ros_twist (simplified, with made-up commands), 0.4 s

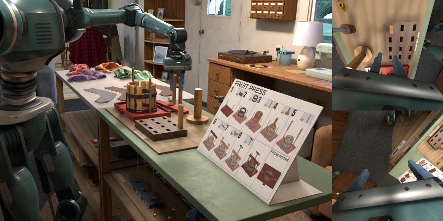R 382 -250 519, 0 0 -100, 0 100 0, 110. L 488 316 196, 0 0 -100, -91 -42 0, 30. Base. Camera 797 -1127 519, -23 93 -28, 97 24 1

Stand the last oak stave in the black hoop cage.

right_twist: {linear: {x: 0.000, y: 0.000, z: 0.000}, angular: {x: 0.00, y: 0.00, z: 0.00}}
right_gripper: {position: 0.110}
left_twist: {linear: {x: 0.070, y: -0.131, z: -0.096}, angular: {x: 0.01, y: 0.01, z: 0.58}}
left_gripper: {position: 0.030}
cmd_vel: {linear: {x: 0.000, y: 0.000}, angular: {z: 0.000}}
